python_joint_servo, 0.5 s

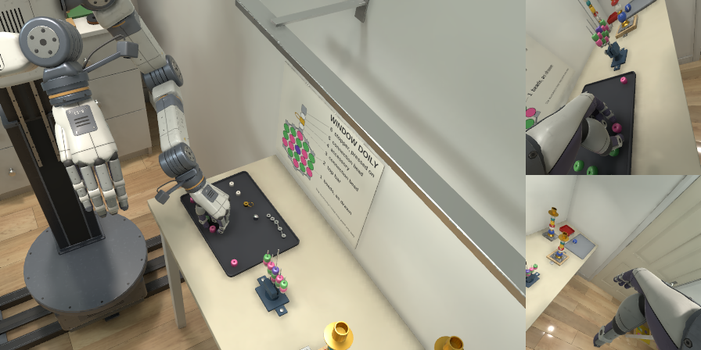R joints 102 2 -81 73 -116 90 -111, 618 91 494, 0 0 -100, 100 0 0, 96, tips 15 -12 123, 21 106 124, 4 106 125, -13 107 122, -28 104 102. L joints -6 25 -12 101 -8 -67 58, 461 335 20, 0 0 -100, -81 -58 0, 13, tips 15 -27 124, 15 -66 126, 6 -43 74, -10 -40 66, -22 -39 60. Torso joints 847. Camera 1181 33 1095, -57 35 -74, 47 88 6
right.servo_j([1.776, 0.035, -1.417, 1.273, -2.030, 1.564, -1.935])
right.gripper.move(0.096)
right.move_thumb(0.015, -0.012, 0.123)
right.move_index(0.021, 0.106, 0.124)
right.move_middle(0.004, 0.106, 0.125)
right.move_ring(-0.013, 0.107, 0.122)
right.move_little(-0.028, 0.104, 0.102)
left.servo_j([-0.106, 0.436, -0.211, 1.768, -0.135, -1.174, 1.009])
left.gripper.move(0.013)
left.move_thumb(0.015, -0.027, 0.124)
left.move_index(0.015, -0.066, 0.126)
left.move_middle(0.006, -0.043, 0.074)
left.move_ring(-0.010, -0.040, 0.066)
left.move_little(-0.022, -0.039, 0.060)
torso.move(0.847)

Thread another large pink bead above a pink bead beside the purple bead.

left.gripper.move(0.000)
left.move_thumb(0.015, -0.035, 0.125)
left.move_index(0.016, -0.056, 0.126)
left.move_little(-0.021, -0.039, 0.060)
